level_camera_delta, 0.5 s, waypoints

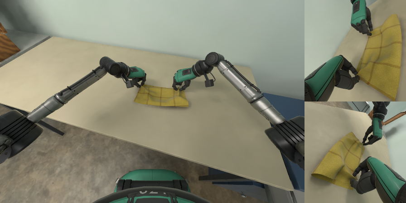R 144 459 413, 2 99 10, -99 0 16, 1, tips 16 35 123, 16 58 124, 6 44 66, -10 40 59, -21 40 53. L -66 451 435, 1 99 13, -79 9 -61, 0, tips 16 -41 123, 17 -53 124, 7 -45 63, -10 -42 56, -22 -41 51. Base. Head 0 45. Camera 1253, 0 81 58, 100 0 0

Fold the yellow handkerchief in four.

R500501500500500500512t500490501i499510501m500500504r500502503l500500502 L500500500t499501499i500498499m500500503r500501503l500501502 B500500500
